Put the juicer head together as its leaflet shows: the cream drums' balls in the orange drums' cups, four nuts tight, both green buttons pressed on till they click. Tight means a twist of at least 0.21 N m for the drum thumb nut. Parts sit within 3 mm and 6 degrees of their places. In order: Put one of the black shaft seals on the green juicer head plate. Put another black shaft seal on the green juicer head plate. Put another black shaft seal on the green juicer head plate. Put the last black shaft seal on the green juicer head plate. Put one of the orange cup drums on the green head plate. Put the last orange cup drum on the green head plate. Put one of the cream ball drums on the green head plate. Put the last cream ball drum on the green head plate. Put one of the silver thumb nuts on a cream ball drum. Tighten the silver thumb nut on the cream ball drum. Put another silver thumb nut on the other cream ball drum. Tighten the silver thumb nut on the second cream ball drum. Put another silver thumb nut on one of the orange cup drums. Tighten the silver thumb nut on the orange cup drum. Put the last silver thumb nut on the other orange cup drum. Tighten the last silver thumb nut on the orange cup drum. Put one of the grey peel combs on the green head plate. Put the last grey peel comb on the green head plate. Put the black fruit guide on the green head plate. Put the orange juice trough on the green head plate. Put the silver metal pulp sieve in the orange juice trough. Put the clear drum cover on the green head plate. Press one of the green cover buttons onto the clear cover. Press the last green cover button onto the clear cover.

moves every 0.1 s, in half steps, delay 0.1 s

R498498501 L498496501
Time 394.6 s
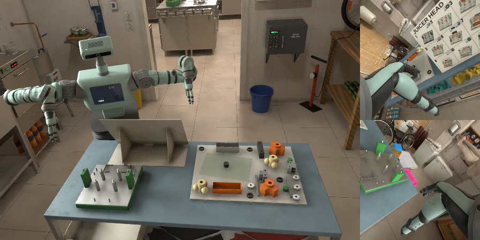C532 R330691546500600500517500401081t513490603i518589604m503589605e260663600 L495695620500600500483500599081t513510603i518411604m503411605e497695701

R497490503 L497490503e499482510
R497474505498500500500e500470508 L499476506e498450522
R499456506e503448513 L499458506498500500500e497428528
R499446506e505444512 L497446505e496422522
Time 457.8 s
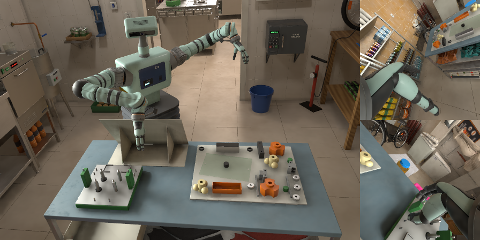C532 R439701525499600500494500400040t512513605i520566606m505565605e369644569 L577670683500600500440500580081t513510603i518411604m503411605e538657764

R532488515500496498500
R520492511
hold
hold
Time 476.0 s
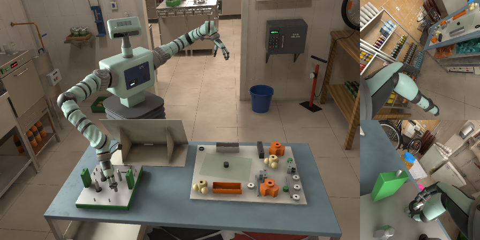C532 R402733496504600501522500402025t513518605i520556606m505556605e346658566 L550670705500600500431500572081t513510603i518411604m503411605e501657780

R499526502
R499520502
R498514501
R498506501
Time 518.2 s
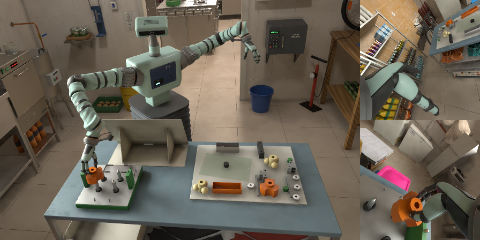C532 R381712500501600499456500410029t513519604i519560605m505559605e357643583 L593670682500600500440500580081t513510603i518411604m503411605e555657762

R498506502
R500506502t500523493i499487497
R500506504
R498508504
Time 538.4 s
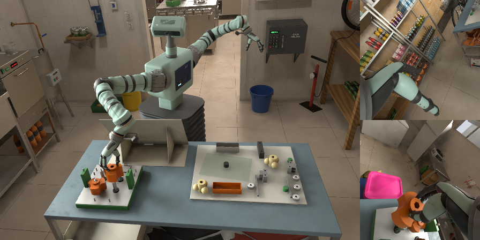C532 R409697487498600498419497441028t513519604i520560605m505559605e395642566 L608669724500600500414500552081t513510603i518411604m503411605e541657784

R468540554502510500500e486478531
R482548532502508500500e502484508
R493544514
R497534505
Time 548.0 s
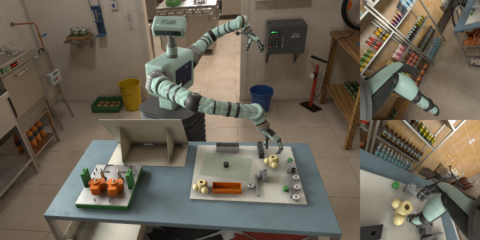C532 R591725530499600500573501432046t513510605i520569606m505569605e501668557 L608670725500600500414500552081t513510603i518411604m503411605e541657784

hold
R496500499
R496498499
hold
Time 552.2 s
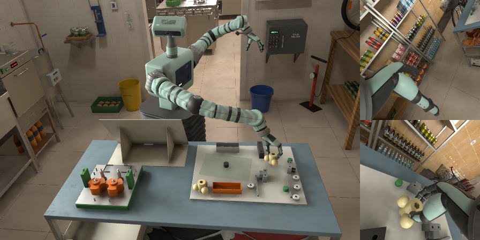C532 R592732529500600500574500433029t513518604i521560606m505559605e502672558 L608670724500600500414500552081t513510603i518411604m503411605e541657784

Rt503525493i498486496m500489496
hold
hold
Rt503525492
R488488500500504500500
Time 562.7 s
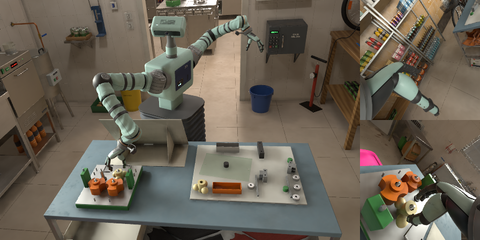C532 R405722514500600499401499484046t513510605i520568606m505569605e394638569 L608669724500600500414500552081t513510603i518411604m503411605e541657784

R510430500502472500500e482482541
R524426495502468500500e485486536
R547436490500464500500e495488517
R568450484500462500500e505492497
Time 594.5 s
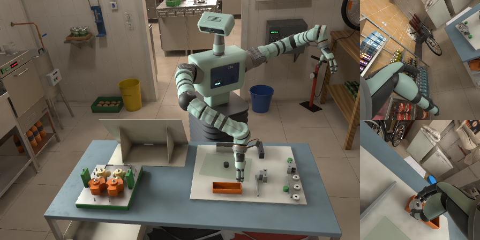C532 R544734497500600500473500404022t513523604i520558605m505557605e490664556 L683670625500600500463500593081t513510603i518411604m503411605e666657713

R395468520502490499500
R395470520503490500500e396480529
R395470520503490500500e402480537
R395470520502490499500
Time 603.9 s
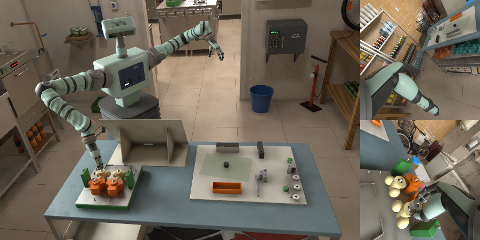C532 R384721517500600500538500408022t513522605i520557605m505557606e319646577 L541670705500600500431500572081t513510603i518411604m503411605e493657780

R497504501
R497504501
R497504501
R499506502
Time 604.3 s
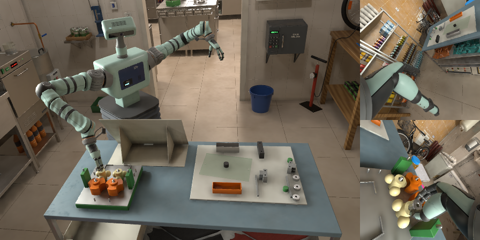C532 R383723517499600499538499408022t513522605i520557605m505557606e319647577 L541670705500600500431500572081t513510603i518411604m503411605e493657780

R499508502
R499506502
hold
hold
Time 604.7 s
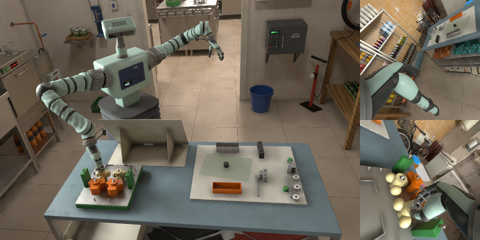C532 R383724517499600499538499408022t513522605i520557605m505557605e319648576 L541670705500600500431500572081t513510603i518411604m503411605e493657780

Rt501506499i499497499m500498499
Rt500499500i500499500m500499500
Ri500501500m500501500
Rt500498500i500502500m500502500
Rt500498500i500502500m500503500
Rt500498500i500503500m500503500
Rt500497500i500502500
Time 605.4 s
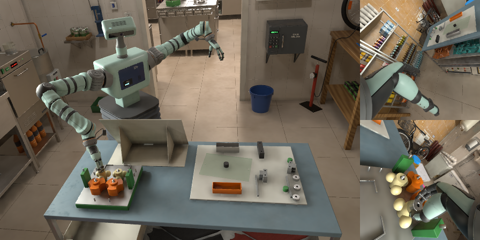C532 R383725517499600499538499408028t513519605i520560605m505560606e320648576 L541670705500600500431500572081t513510603i518411604m503411605e493657780

Rt500498500i500501500
R497498501t500499500
R498502499501500498500
R505502510
R518500530
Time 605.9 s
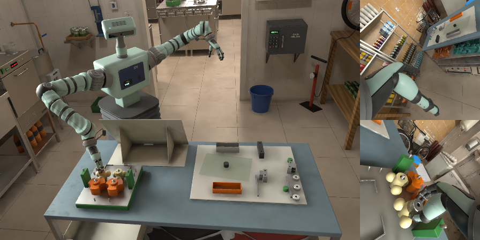C532 R383725517500600499539499408031t513517605i520561605m505561606e320648576 L541670705500600500431500572081t513510603i518411604m503411605e493657780

R512498526
R487496501m500496499
R464496489m500493498
R452496491m500492498
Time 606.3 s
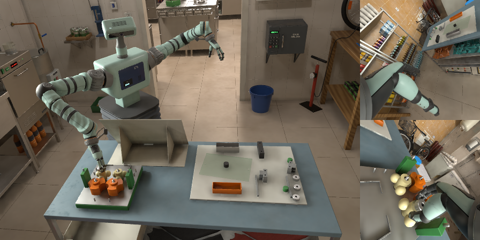C532 R384725519500600499539499408034t513517605i520562605m506566606e319648577 L542670705500600500431500572081t513510603i518411604m503411605e493657780

R464498482m500492498
R494498464i499493500m500496499
R518498468i499494500m500501501
R530498494i500498500
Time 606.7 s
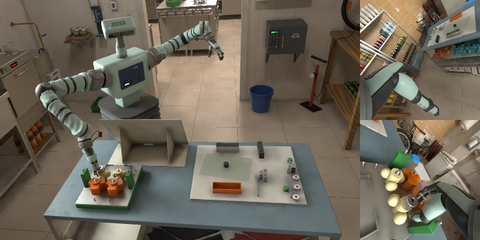C532 R380725514500600500539500408030t513517605i520561605m506558604e318648577 L541669705500600500431500572081t513510603i518411604m503411605e493657780

R536496511i500501500m500502501
R539496515500500500500i500501500
R530496524t507506500m500501500
R508496541t507510499
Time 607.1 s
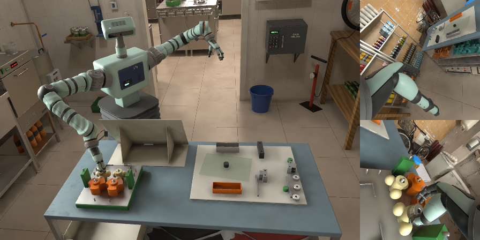C532 R387725516500600500539500408036t510511605i520561605m506560606e322649574 L541669705500600500431500572081t513510603i518411604m503411605e493657780

R484498537t503505499
R466496506t500501500
R456496488
R449498487m498494498
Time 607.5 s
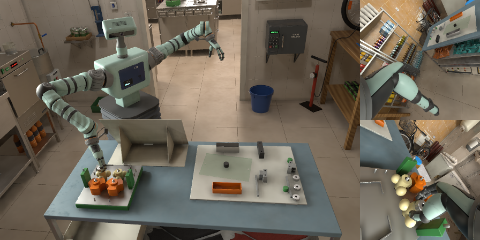C532 R385725520500600499539500408032t514519604i520561605m507566606e319648577 L542670705500600500431500572081t513510603i518411604m503411605e493657780

R462500481t499499500
R493500463i498493499
R521498467i499494499m500500501
R531496497i500499500
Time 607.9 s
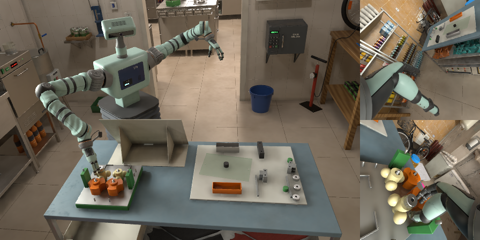C532 R379725514500600500539500408030t513518604i520562605m505560605e318648577 L541669705500600500431500572081t513510603i518411604m503411605e493657780

R534496513
R540496513t503502500
R532494523t506505500
R508496541t507509500
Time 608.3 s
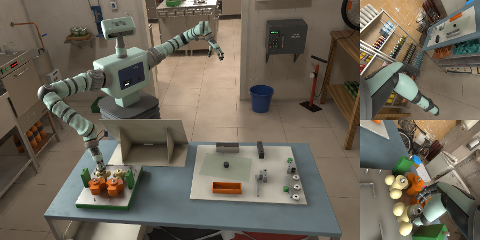C532 R387726516500600500539500408037t510511605i520561605m505561606e322650574 L541669705500600500431500572081t513510603i518411604m503411605e493657780

R482498536t503505500
R466496506t500501500
R456496488m500498499
R449498487m499494498
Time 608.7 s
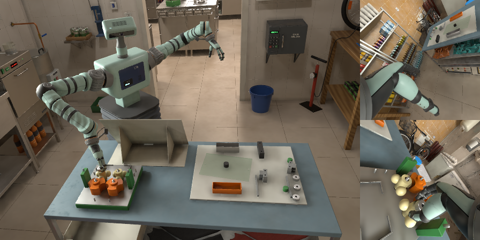C532 R385725520500600499539499408032t514519605i520561605m506566607e319648577 L542670705500600500431500572081t513510603i518411604m503411605e493657780

R462498481
R494500464i498493499
R520498469i499495499m501500500e530508477
R532498495i500499500m500501500
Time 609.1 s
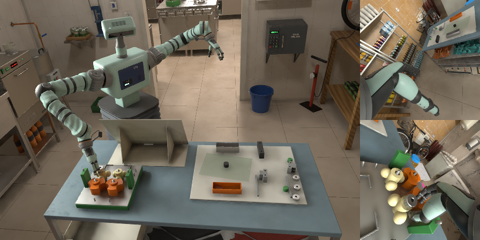C532 R380726514500600500539500408030t513518605i520561605m505560605e318648577 L541669705500600500431500572081t513510603i518411604m503411605e493657780

R536496511
R540496513
R530494522t507506500
R508496541t507510499
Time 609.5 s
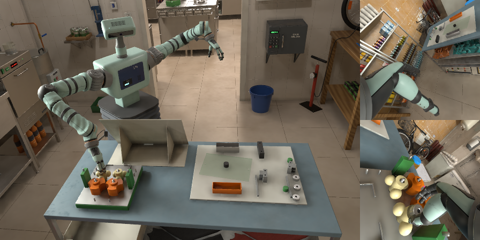C532 R387725516500600500539500408037t510511605i520561605m505561605e322649574 L541669705500600500431500572081t513510603i518411604m503411605e493656780

R484498537t503505499
R466496506t500501500
R456496488t498499500m500498500
R449498487m499494499
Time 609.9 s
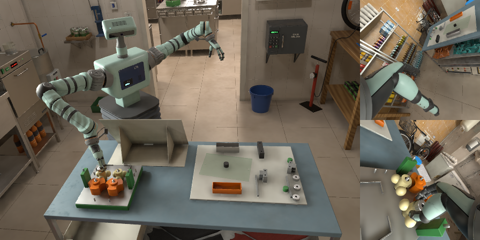C532 R384725519500600500539500408032t514519604i520561605m506566606e319648576 L542670705500600500431500572081t513510603i518411604m503411605e493657780

R462498481t499499500
R494498464i498493499
R520498469i499495499m501500500
R532498495i500499500m500501500
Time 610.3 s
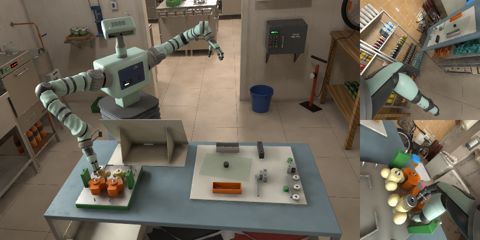C532 R380725514500600500539500408030t513518604i520561605m505560605e318648577 L541669705500600500431500572081t513510603i518411604m503411605e493657780

R534496513
R540496513
R530496522t507506500
R508496541t507509500
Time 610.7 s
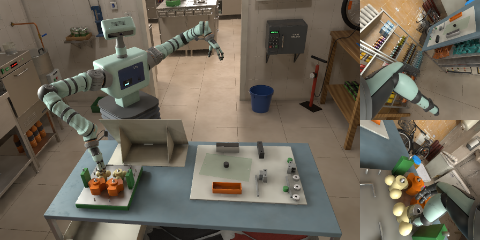C532 R386726515500600500538500408038t508510604i520561605m505561605e322649574 L541669705500600500431500572081t513510603i518411604m503411605e493656780

R484498537t503506500
R466496506t500501500
R456496488t499499500m500498500
R449498487m499494499
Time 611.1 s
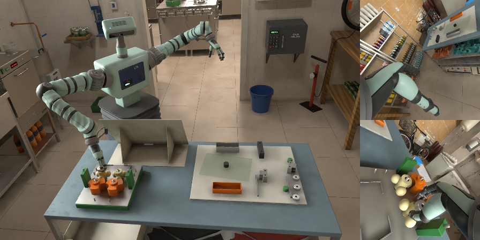C532 R384725519500600500539500408032t514519604i520561605m506566606e319648577 L542670705500600500431500572081t513510603i518411604m503411605e493657780

R464500482t499499500m499493499
R493500463i498493499m500497499
R518498468i498494499
R531496497i500499500m500501500
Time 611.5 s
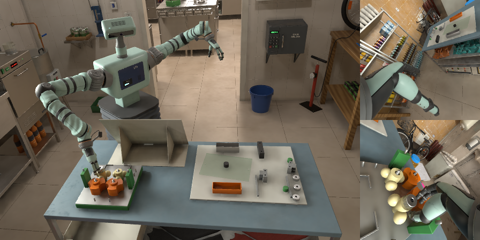C532 R380725513500600500539500408030t513518604i520561605m505560605e318648577 L541669705500600500431500572081t513510603i518411604m503411605e493657780

R536496513
R540496513e522500487
R530496522t506505500i500501500
R508496541t506509500
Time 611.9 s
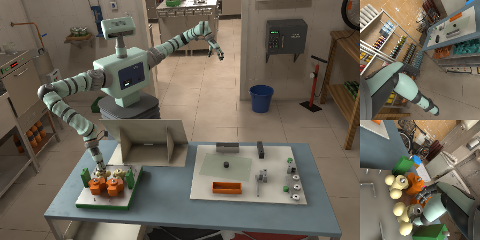C532 R386726515500600500538500408037t508511604i520560605m505561605e322649574 L541669705500600500431500572081t513510603i518411604m503411605e493657780

R484496537t503505500
R466496504t500501500
R456498486m500498500
R449498487m499495499
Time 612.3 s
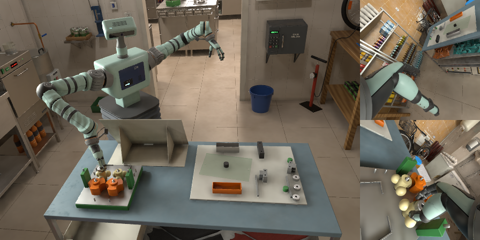C532 R384725519500600500539500408032t514519605i520561605m506566606e319647576 L542670705500600500431500572081t513510603i518411604m503411605e493657780

R464498482m500494499
R494498466i499493499
R520498469m500499500
R530498494i500499500m500501500
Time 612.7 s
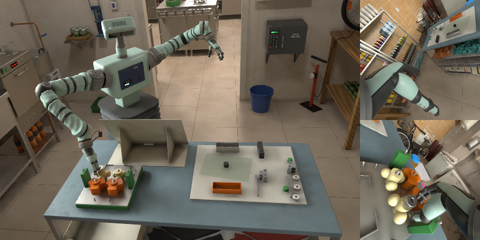C532 R380725514500600500539500408030t513518604i520561605m506560605e319647577 L541669705500600500431500572081t513510603i518411604m503411605e493657780

R534496513
R540496513
R530496522t506505500
R508496541t507509500
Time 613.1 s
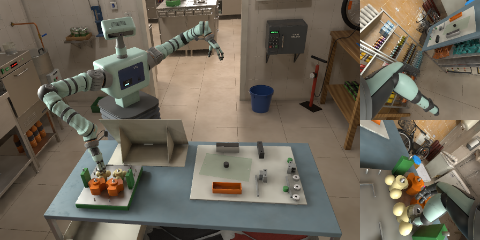C532 R387726516500600500539500408037t510511605i520561605m505561605e322649574 L541669705500600500431500572081t513510603i518411604m503411605e493657780

R484496537t503505500
R467496507t500501500
R466498489
R478498492m499494499
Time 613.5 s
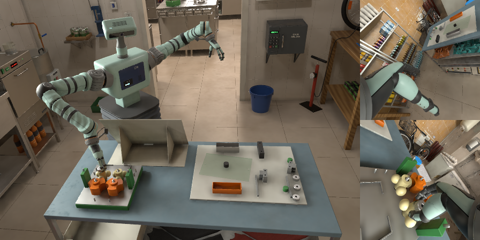C532 R384725520500600500539500408032t514519605i520561605m506566606e319648577 L542670705500600500431500572081t513510603i518411604m503411605e493657780

R490498498m499493499
Rm499493499
Ri499497500m499493499
Rm499493498
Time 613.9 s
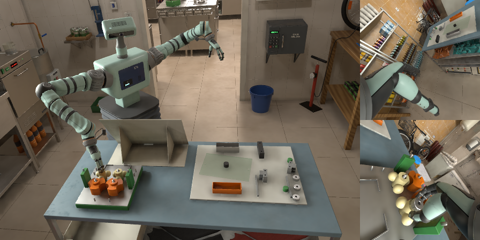C532 R383725518500600500539500408033t513518605i521563606m505564606e319647577 L541670705500600500431500572081t513510603i518411604m503411605e493657780

Rm500493498
R478498500i499496499m500492498
R461498496m500492498
R475498482i498494499
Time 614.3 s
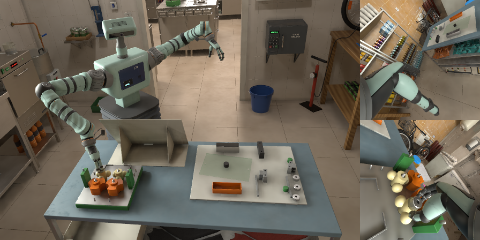C532 R381725518500600500539500408032t513518605i521566606m505560605e318647578 L542670705500600500431500572081t513510603i518411604m503411605e493657780

R505498463i498491499m500501500
R526498476i499496500m500504501
R531498503i501501500m500505501
R536496513
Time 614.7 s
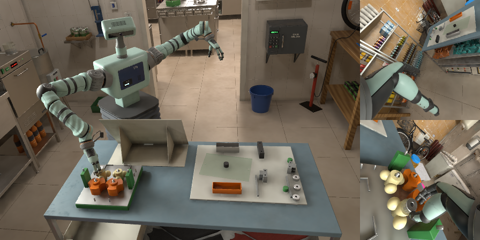C532 R382726513500600500538500408029t510517605i519558605m505559605e320649576 L541670705500600500431500572081t513510603i518411604m503411605e493657780

R540496513
R526496527t507506500i500501500
R501496543t506508499
R479496528t502503499
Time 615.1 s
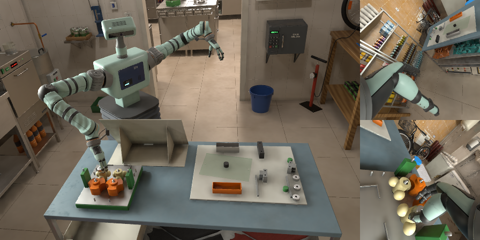C532 R388726518500600500539500408031t513517605i520560605m505561605e322649574 L541670705500600500431500572081t513510603i518411604m503411605e493657780

R465496497t499500500
R452498486
R449498489m499494499
R472498477m500494499
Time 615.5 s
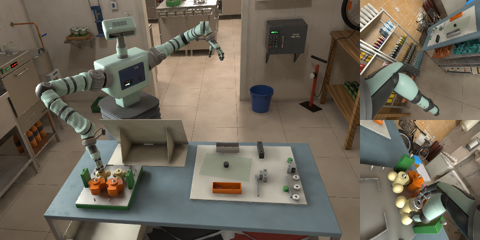C532 R381725518500600500539500408035t513518604i521566606m505563606e318647577 L542670705500600500431500572081t513510603i518411604m503411605e493657780

R504500461i499493500m500498500
R526498476
R533496504i500499500m500501500e520502486
R536496513e517498489
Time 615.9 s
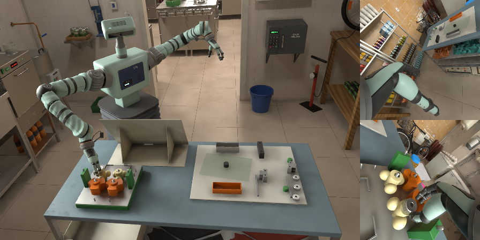C532 R382726513500600500538500408032t510516604i520560606m505560605e320649576 L541670705500600500431500572081t513510603i518411604m503411605e493657780

R540496513t505503500i500501500
R524496528t507507500i500501500
R500496545t506510499
R479496528t502504500
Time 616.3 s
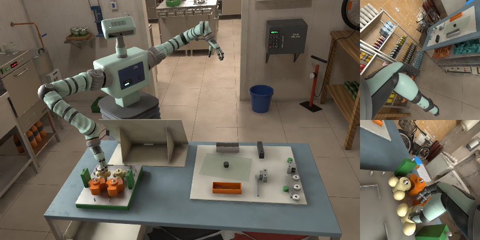C532 R388725518500600500539500408032t513517605i520561605m505561605e322649574 L541670705500600500431500572081t513510603i518411604m503411605e493656780

R463498497t499500500
R452498486
R450498490m499494499
R472498477
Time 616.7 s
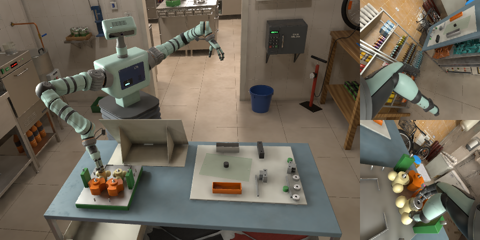C532 R382725519500600500539500408034t513518604i521565606m506565606e318647577 L542670705500600500431500572081t513510603i518411604m503411605e492657780

R504498461i499492499m500498500
R526498476i499496500m500501500
R533498504i500499500m500501500
R536496513
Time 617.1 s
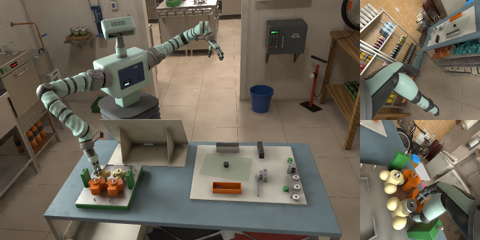C532 R382726513500600500538500408031t510516604i520560605m505561605e320648576 L541670705500600500431500572081t513510603i518411604m503411605e493656780

R540496513t505502500i500501500
R524496528t508506500
R500496545t507509500
R479496528t502504500
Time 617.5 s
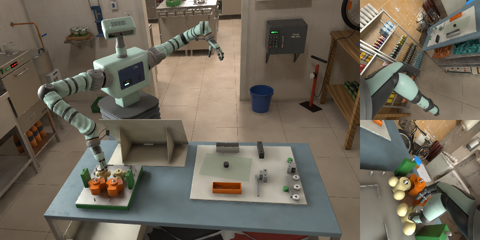C532 R388725517500600500539500408034t512515605i520561605m505561605e322649574 L541670705500600500431500572081t513510603i518411604m503411605e493656780

R465496497t499501500
R454498487
R449498487m499494499
R471498476m499494499
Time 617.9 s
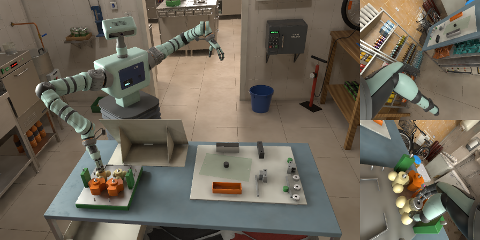C532 R381725518500600500539500408034t513518604i521566606m505564606e318647577 L542670705500600500431500572081t513510603i518411604m503411605e492657780

R504498461i499493499m500498500
R526498476
R533498504i500499500m500501500
R537496514m500501500
